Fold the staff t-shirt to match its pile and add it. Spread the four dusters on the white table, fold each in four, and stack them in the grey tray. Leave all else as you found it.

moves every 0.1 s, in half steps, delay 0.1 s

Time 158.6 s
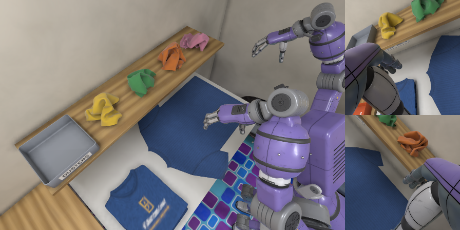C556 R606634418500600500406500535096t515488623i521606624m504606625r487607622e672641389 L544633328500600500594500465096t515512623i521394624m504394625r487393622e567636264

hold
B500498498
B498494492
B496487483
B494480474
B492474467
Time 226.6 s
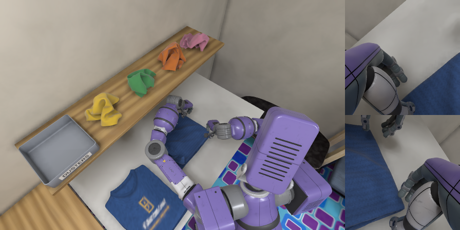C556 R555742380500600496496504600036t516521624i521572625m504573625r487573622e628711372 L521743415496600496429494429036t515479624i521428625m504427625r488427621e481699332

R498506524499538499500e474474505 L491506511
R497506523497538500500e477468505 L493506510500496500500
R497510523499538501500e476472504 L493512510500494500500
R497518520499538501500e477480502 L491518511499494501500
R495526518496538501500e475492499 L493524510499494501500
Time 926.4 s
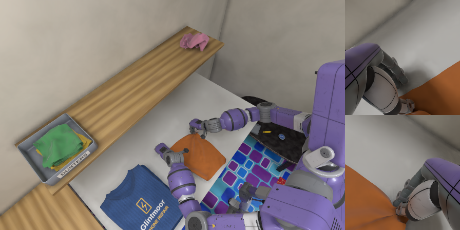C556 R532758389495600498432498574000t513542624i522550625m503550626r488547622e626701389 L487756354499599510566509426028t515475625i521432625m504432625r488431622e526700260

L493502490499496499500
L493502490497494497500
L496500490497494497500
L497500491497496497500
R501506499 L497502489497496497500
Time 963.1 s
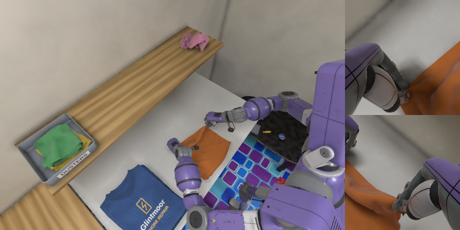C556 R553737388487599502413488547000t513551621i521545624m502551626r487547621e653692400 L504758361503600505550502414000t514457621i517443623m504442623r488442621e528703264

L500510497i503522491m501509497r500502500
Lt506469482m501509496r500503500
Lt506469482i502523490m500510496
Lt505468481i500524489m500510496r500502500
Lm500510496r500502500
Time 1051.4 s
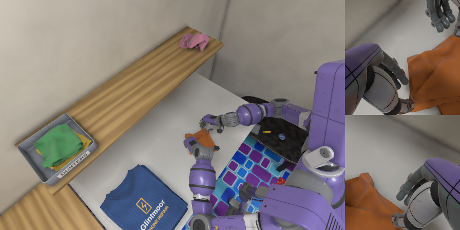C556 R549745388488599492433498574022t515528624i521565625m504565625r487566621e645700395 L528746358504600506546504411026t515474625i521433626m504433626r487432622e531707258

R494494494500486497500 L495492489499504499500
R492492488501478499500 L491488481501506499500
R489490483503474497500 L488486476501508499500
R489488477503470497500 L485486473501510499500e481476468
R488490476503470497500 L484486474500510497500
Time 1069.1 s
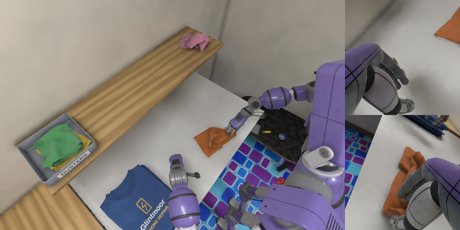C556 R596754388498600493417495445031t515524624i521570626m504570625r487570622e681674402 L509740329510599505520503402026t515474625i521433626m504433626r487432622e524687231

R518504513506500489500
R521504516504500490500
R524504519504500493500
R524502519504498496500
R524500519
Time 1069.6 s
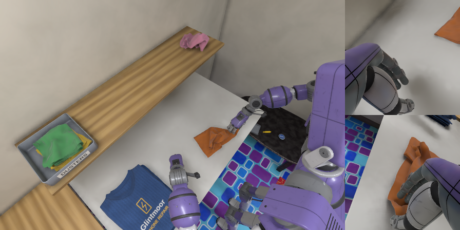C556 R601755392506600498417504445031t515524624i521570626m504570625r487570622e682672402 L509740329510599505520503402026t515474625i521433626m504433626r487432622e524687231

R521498516
R518494513
R512486510
R507476504
R499464499
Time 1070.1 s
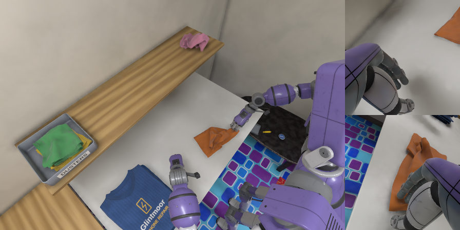C556 R606754396507600499417505444031t515524624i521570626m504570625r487570622e685669401 L509740329510599505520503402026t515474625i521433626m504433626r487432622e524687231

R490456493500502500500
R478458488499514501500
R466464482497524503500
R460472478498530504500
R457474478498532504500
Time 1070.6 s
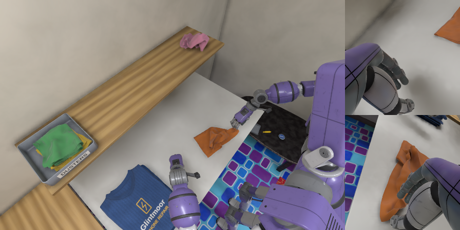C556 R603744393506600497413504451031t515524624i521570626m504570625r487570622e686666401 L509740329510599505520503402026t515474625i521433626m504433626r487432622e524687231

R455478476497532506500
R455484473497530506500
R455492471498530504500
R455496471500532503500e474518508
R454496469499532501500
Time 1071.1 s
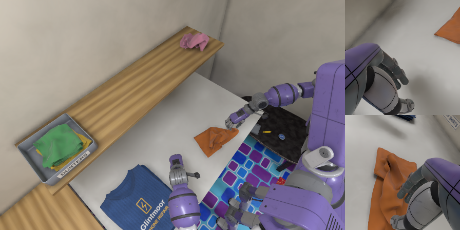C556 R591740387502600495403500477031t515524624i521570626m504570625r487570622e684668402 L509740329510599505520503402026t515474625i521433626m504433626r487432622e524687231

R454496469499532501500
R453498468500532500500
R451498469501532501500
R449498466500532503500
R450498465500532503500
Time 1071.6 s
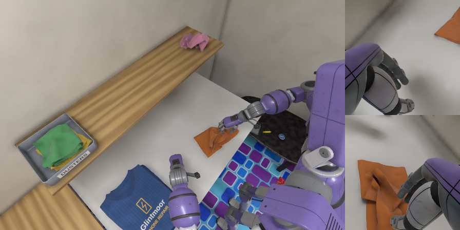C556 R579739379499600495400500505031t515524624i521570626m504570625r487570622e674677403 L509740329510599505520503402026t515474625i521433626m504433626r487432622e524688231

R450500462501532501500
R450500462501530501500
R458500471500524500500
R469500477500518500500
R485500487
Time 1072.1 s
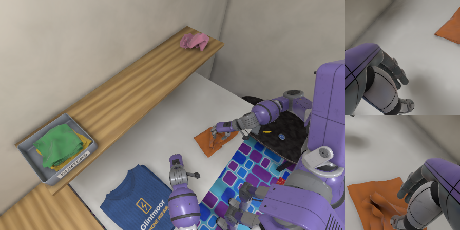C556 R566739370497600495405498531031t515524624i521570626m504570625r487570622e659691401 L509740329510599505520503402026t515474625i521433626m504433626r487432622e524688231

R494500494
R500500500500500500500
hold
R501500501t500497501i500503500m500503500r500503500 L501500501t500502500i500497500m500498500r500498500
R513500507t500494501i500506500m500506500r500506500 L511498509501494501500t500503500i500496500m500496500r500496500
R525500515500502500500t500495500e530480508 L526494519501486501500t500503500
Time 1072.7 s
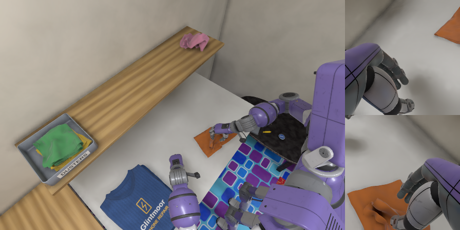C556 R564739369496600496406498535032t515523624i521570626m504570625r487570622e655694400 L509740329510599505520503402027t515474625i521433626m504432626r487432622e524688231

R539500526 L544492532499478501500
R547500532500502500500 L556492541497472503500
R553502535500502500500 L560494545498468504500
R553502532500502500500 L558494547498466504500
R552500531500502500500 L560496545500466503500
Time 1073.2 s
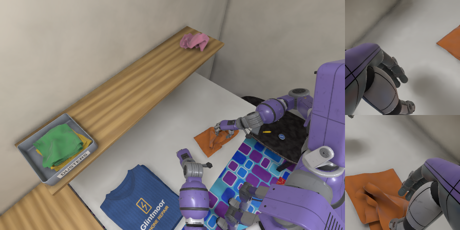C556 R574739375496600496407498537042t515519624i521576626m504576625r487576622e667687401 L520738337506600506539503408033t515477625i521429626m504429626r487428622e526695237

R549500531 L560496545500466503500
R547500529500504500500 L558500544498468504500
R546502528 L557502545497468503500
R547504529 L562504548499468501500
R546506528499502499500 L564506550497468500500e543538592
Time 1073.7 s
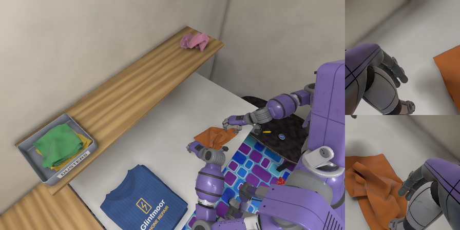C556 R587739383496600496408498539042t515519624i521576626m504576625r487576622e682676400 L535738349502600506565503424033t515477625i521429626m504429626r487428622e533709255

R547510527 L567512550497466500500e550532593
R546514525500504500500 L564514550497466500500
R542516524 L558516544497466500500
R538520519 L551520537497468500500
R528522515500502500500 L542524529499472501500
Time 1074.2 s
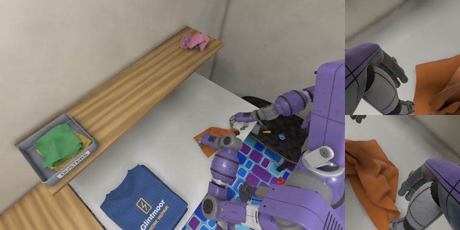C556 R599742390496600496409498541042t515519624i521576626m504576625r487576622e691666398 L551741361501600505584502446033t515477625i521429626m504429626r487428622e547717277

R520522509 L529524522499480501500
R513522505 L518522513500488500500
R506518503 L510518507500494500500
R501510501 L504512502
R500504500
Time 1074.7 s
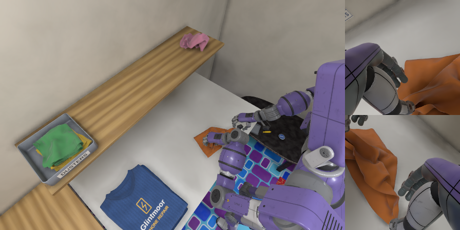C556 R604747392496600496409498542042t515519624i521576626m504576625r487576622e693664397 L558746366500600504592502461033t515477625i521429626m504429626r487428622e556719286

hold
L500500500
R500502500
R500506500 L500506500
R500512500 L499512501
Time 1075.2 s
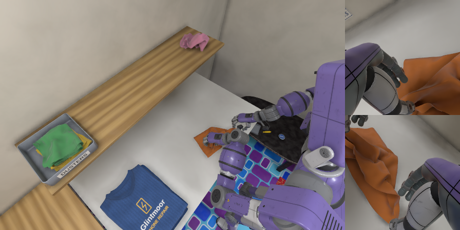C556 R604748392496600496409498542042t515519624i521576626m504576625r487576622e693664397 L558747366500600504592502461033t515477625i521429626m504429626r487428622e556719286

R499518501 L500520500
R497524500 L501524501
R497526500 L501528501e500502494
R497526500 L500528503e499500496
R500522500 L500522503
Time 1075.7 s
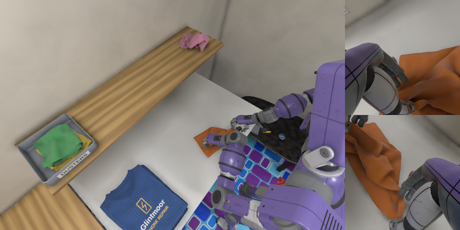C556 R603753392496600496409498542042t515519624i521576626m504576625r487576622e692668397 L558753367500600504592502461033t515477625i521429626m504429626r487428622e557720284

R500516500 L500516500
R500508500 L500508500
L500504500
hold
hold
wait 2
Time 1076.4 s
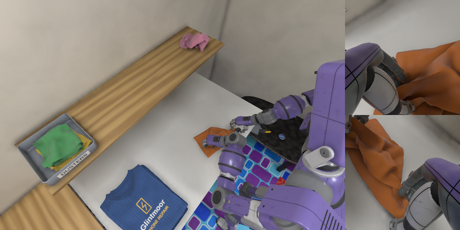C556 R603756392496600496409498542042t515519624i521576626m504576625r487576622e691670397 L558756367500600504592502461033t515477625i521429626m504429626r487428622e557720284

R500502500
R500506500
R500506500
R500506500
R499504499
R499506499
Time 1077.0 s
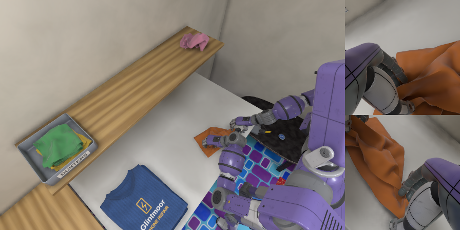C556 R603757392496600496409498542042t515519624i521576626m504576625r487576622e691671397 L558756367500600504592502461033t515477625i521429626m504429626r487428622e557720284

hold
R500506500
hold
hold
Ri500500499
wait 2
L500500500
Rt500505500i500496500m500495500r500494500 Lt500493500i500506500m500506500r501505500
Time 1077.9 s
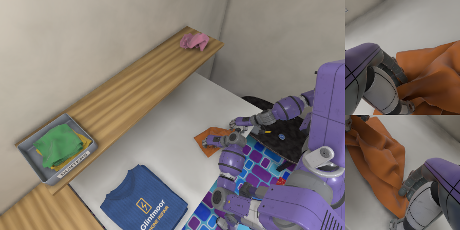C556 R603758392496600496409498542042t515518624i521575625m504576625r487576622e691672397 L558756367500600504592502461033t515477625i521429626m504429626r487428622e557720284

Ri500496501
Rm500495500r500494500 Lt500494500i500506500m500506500r500505500
Ri500496500m500495500r500494500 Lt500495500i500506500m500506500r500505500
Rt500504500i500494500m500495500r500494500 Lt500495500i500506500m500506500r500505500
Rt500504500m500495500r500494500 Lt500495500i500506500m500506500r500505500
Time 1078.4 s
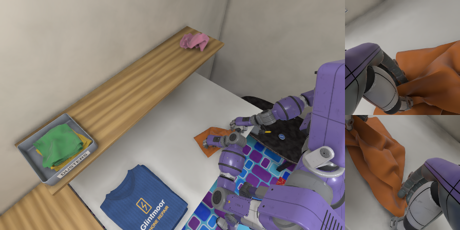C556 R603758392496600496409498542033t515522624i521571625m504569625r487567622e691672397 L558756367500600504592502461017t515469625i521438626m504437626r488435622e557720284

Rt500505500i500495500m500495500r500494500 Lt500495500i500507500m500506500r500505500
Rt500505500i500494500m500495500r500494500 Lt500495500i500506500m500506500r500505500
Rt500505500i500494500m500495500r500494499 Lt500495500i500507500m500506500r500506500
Rt500506500i500494500m500495500r500494499 Lt500494499i500507499m500506499r500506500
Rt500506500i500493500m500495500r500494500 Lt500494499i500507498m500506499r500506500
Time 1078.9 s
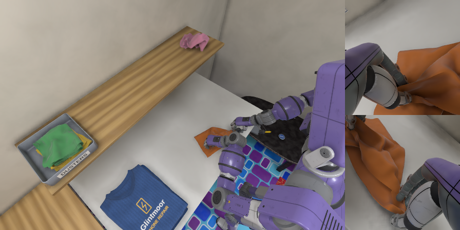C556 R603758392496600496409498542020t515527625i521563626m504561625r487558622e691672397 L558756367500600504592502461001t515462625i522447626m504446626r488444622e557720284

Rt500506500i500493500m500495500r500495500 Lt500493499m500506499r500506500
Rt500506500i500493500m500494500r500495500 Lt500491497i499506498m500502499r500507500
Rt500506500i500492499m500494500r500494500 Lt502473489i497516494m501507496
Rt500506500i500492499m500494500 Lt505459478i496525488m501512493
Rt500506500i500492499m500494500 Lt506455473i495527485m501514492
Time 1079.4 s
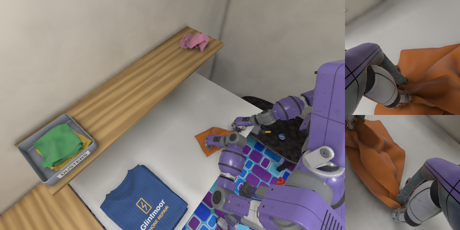C556 R602757392495600496409497542004t515535625i521555626m504553626r487549622e691672397 L558756367500600504592502461000t516461625i525450626m504449625r488453622e557720284

Rt500507499i500493498m500494499
Rt500509499 Lt507456473i495528485
Rt501514496i499493498m500495498
Rt503531487i497485493m501490495
Rt506545475i496476487m502485492
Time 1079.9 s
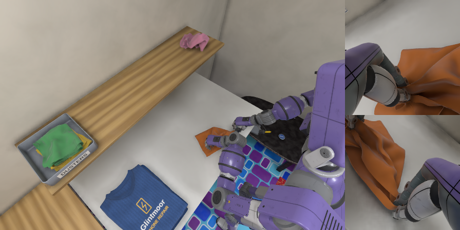C556 R602757392496600496409498542000t515537626i522550626m503551626r487547622e691672397 L558755367500600504592502461000t514459625i522449626m504450625r488453622e557720284

R503508500t506547472i495473485m502484491
hold
hold
hold
hold
Ri496472484
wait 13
R501500499 L500494500
R500492500500502500500 L499486501501502501500
R496480501499504501500 L497476503501504501500
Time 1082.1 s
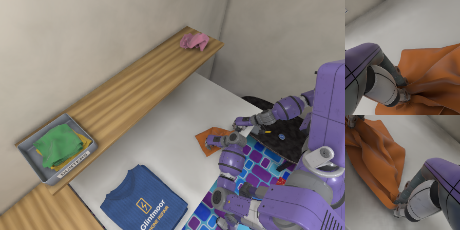C556 R603757392496600496409498542000t516539625i521550626m504550626r487547622e691671397 L558755367500600504592502461000t514459625i522449626m504450625r488453622e557720284

R490468504500504503500 L497466503500506503500
R484458507500506503500 L493460501501508504500
R480454508501508501500 L489458500503512503500
R473452509503508503500 L480460497503514500500
R463448510503508503500 L472456496503514500500e463484491
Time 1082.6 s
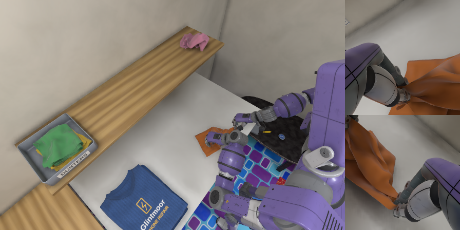C556 R599748393494600497412496547000t516539625i521550626m504550626r487547622e691669398 L556745367498600506589505454000t514459625i522449626m504450625r488453622e554719284

R454446513501508504500 L465454495503512503500e459482489
R456448514500506503500 L463456493503510503500e462482489
R470464509501504501500 L476470495501508501500
R487486504 L490488498
hold
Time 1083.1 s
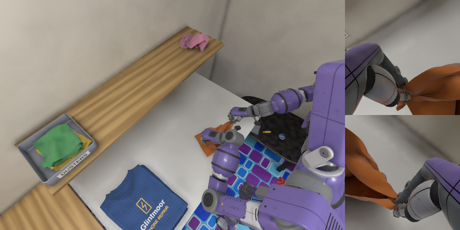C556 R590736396492600499414494551000t516539625i521550626m504550626r487547622e687670400 L549736366497600508584507446000t514459625i522449626m504450625r488453622e546715282

hold
hold
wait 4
R480478502500502503500 L483478500501502501500
R459456506501504504500 L466458499503504503500
R447446509503504503500 L458446499504506504500
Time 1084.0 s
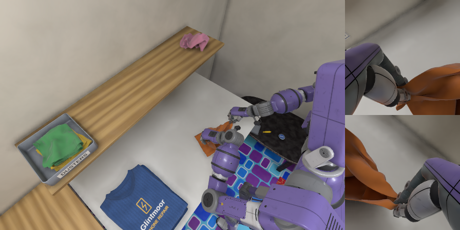C556 R589735397491600499415493552000t515539625i521550626m504550626r487547622e686671400 L548734366497600508584507446000t514459625i522449626m504450625r488453622e545714282

R446446510503504503500 L455448499503506503500
R447446509503504503500 L455448499501506504500
R447446509504504504500 L456448500503506506500
R446446510503504506500 L453448500503506506500
R446446510503504506500e447506514 L453448500503506503500e466470496
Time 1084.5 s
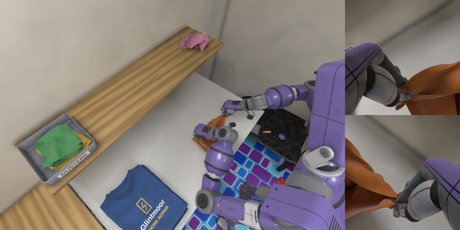C556 R575721399488599502417489554000t515539625i521550626m504550626r487547622e675676403 L537721366494599511581512442000t514459625i522449626m504450625r488453622e538709281

R447450509e444502514 L455450502503506503500
R446450510504504504500 L453450500504506504500
R446450510504504504500 L453450500504506504500
R443448510504504507500 L452448502504504504500
R445450509503502506500 L452452502504504504500
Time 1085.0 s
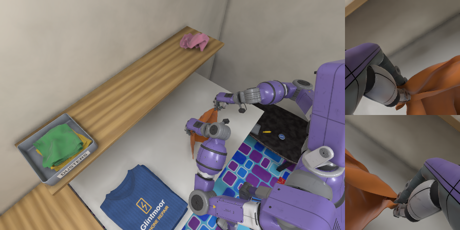C556 R561708402484599505419484557000t515539625i521550626m504550626r487547622e661677406 L524708366491599514577516438000t514459625i522449626m504450625r488453622e530701280

R445452511504502504500 L450452503506504506500
R445452511506504506500 L450452503506504506500
R443452510506504506500 L450452503504504504500
R443452510504502507500 L449452504504506504500
R443452510504502507500 L448454503506506506500
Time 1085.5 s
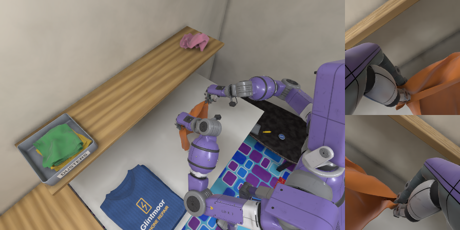C556 R546695405480598508421479558000t515539625i521550626m504550626r487547622e645676407 L512695367487597518574522436000t514459625i522449626m504450625r488453622e525695280

R442452511504504507500e442478497 L448452503506504506500
R445456511504504504500 L450454503506504506500
R454464510504502504500 L457464505
R467474506 L467472503503502503500
R482486504 L484486501
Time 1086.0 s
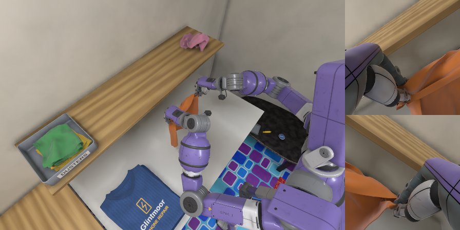C556 R532684407476596512424474559000t515539625i521550626m504550626r487547622e631672406 L499684368484596522570527434000t514459625i522450626m504450625r488453622e520688280

R493494501501502501500 L494494500
hold
hold
hold
hold
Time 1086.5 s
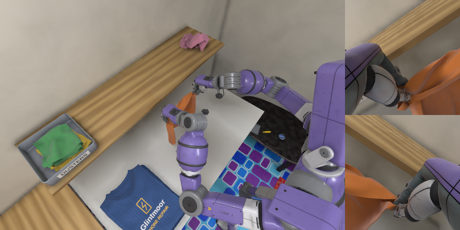C556 R530682408475596513424472559000t515539625i521550626m504550626r487547622e628671406 L496682369484596523570528434000t514459625i522450626m504450625r488453622e520686280

hold
hold
R501500501 L499500499
R504500504 L497500497
R506500506 L494500494
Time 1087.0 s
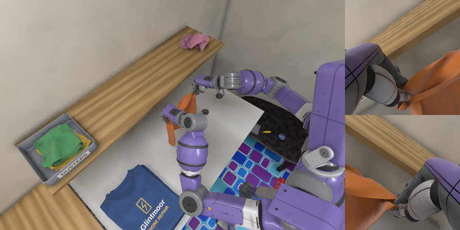C556 R530682408475596513424472559000t515539625i521550626m504550626r487547622e628671406 L496682369484596523570528434000t514459625i522450626m504450625r488453622e520687280

R506500506 L496500493
R506500506 L496500493e495494489
R506500506 L494500494
R506500506 L494500494
R507502507 L493500493
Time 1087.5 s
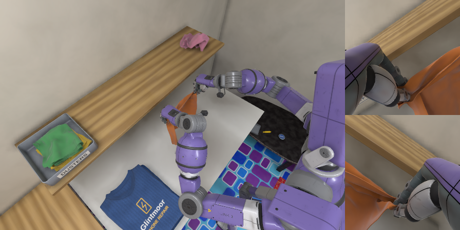C556 R531682409475596513424472559000t515539625i521550626m504550626r487547622e630671406 L495682367484596523570528434000t514459625i522449626m504450625r488453622e519686278

R500500500 L500500500
hold
hold
hold
hold
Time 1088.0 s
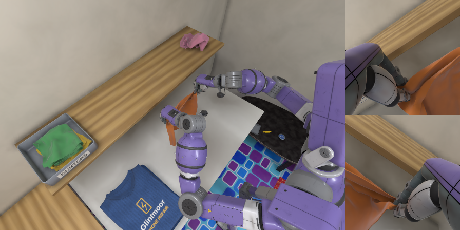C556 R531682409475596513424472559000t515539625i521550626m504550626r487547622e630671406 L495682367484596523570528434000t514459625i522449626m504450625r488453622e519686278

hold
hold
hold
hold
hold
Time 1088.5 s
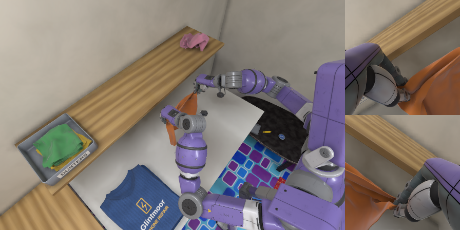C556 R531682409475596513424472559000t515539625i521550626m504550626r487547622e630671406 L495682367484596523570528434000t514459625i522449626m504450625r488453622e519686278

hold
hold
hold
hold
hold
hold
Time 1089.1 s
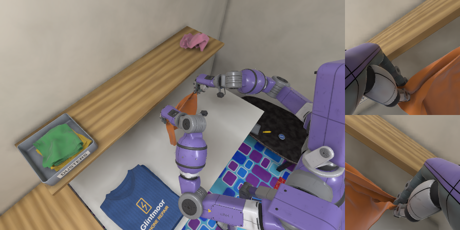C556 R531682409475596513424472559000t515539625i521550626m504550626r487547622e630671406 L495682367484596523570528434000t514459625i522449626m504450625r488453622e519686278

hold
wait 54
R494510506501500501500 L494510506500502503500
R488522508501500504500 L488522511501502504500
R484538510503500506500 L488538514503500506500
R484546507506500506500 L490546512506500506500
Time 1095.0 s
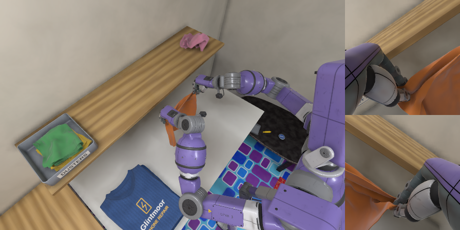C556 R530685411473595514425471559000t515539625i521550626m504550626r487547622e630672406 L494685369482595524569529434000t514459625i522449626m504450625r488453622e519687278

R491548503504500504500 L494550508506502506500
R499546499501500504500 L500546500
R510544490 L512544489
R522540482499500499500 L522540482499500499500
R529538475497498494500 L529540475496500496500
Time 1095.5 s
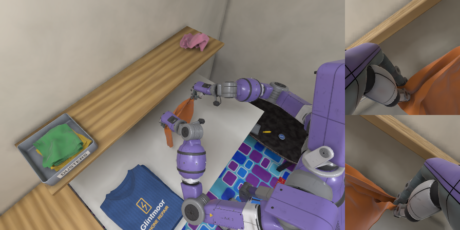C556 R529697410470594515425467558000t515539625i521550626m504550626r487547622e633679404 L494697369479594526568533434000t514459625i522449626m504450625r488453622e523694273

R532536475497498494500 L530536474494500494500
R532534473494498494500e524506502 L530534474493500493500
R532532473492500491500 L530530474492502491500
R532530473493498490500 L533530471492502491500
R532530473493498490500 L532530473490502493500e502506476
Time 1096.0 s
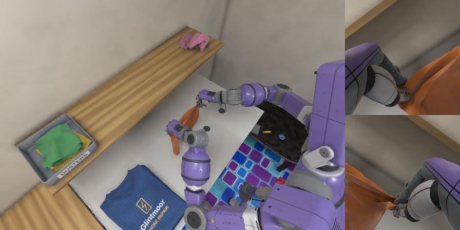C556 R537706403476596511423474559000t515539625i521550626m504550626r487547622e639682404 L502706362485597521569526432000t514459625i522449626m504450625r488453622e525699267

R532532473495498491500 L532532473492502494500
R530532474496498493500 L530532474494504494500
R530534474496496496500 L530534474496504496500
R532534475496496496500 L530534474496504496500
R532534475496496496500 L530532474496504496500
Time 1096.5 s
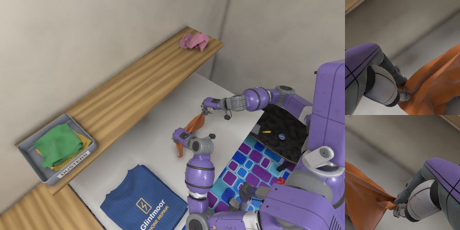C556 R546714396481598506420481557000t515539625i521550626m504550626r487547622e644685404 L510714355490598517568519429000t514459625i522449626m504450625r488453622e527702261

R530534474497496494500 L529534472496504496500
R530534474497498494500 L528534474496502496500
R530536474497498494500 L530536474496502496500
R529534475496496496500 L529534475496504496500
R529534475496496496500e523504498 L530534474494504497500
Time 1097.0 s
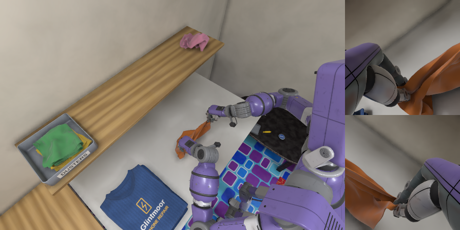C556 R554723389486599503418486555000t515539625i521550626m504550626r487547622e650688403 L518723348494599514567514427000t514459625i522449626m504450625r488453622e530705253

R530534474497496497500e523502498 L530534474494504497500
R530534474499496496500 L530534474497504497500
R532536473499496499500 L530534474500504500500
R530532474501496501500 L529534472501504501500
R533534474503496503500 L532536473503504503500
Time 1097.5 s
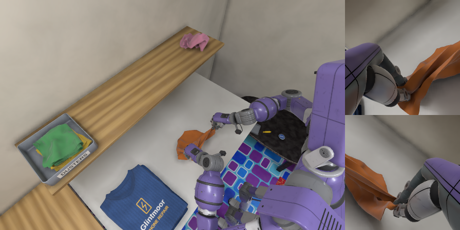C556 R561732382487599501416489553000t515539625i521550626m504550626r487547622e657690401 L526732341496599512565512424000t514459625i522449626m504450625r488453622e534708245

R533534474501496504500 L532536473503504503500
R530534474501496504500 L532534473503506503500
R532536473503496503500 L530534471504506502500e517496457
R532536473503496503500 L530534471504504502500e518494458
R533534474501496504500 L530534471503504503500
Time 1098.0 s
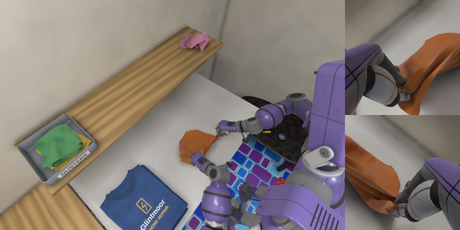C556 R570741375484599503414485549000t515539625i521550626m504550626r487547622e665693398 L534741334494599515561515422000t514459625i522449626m504450625r488453622e539709234

R532534475 L530534474
R532536475501498501500 L530536474m501514492
R530534474 L530536474
R529534475 L528534474
R525528479 L523528478
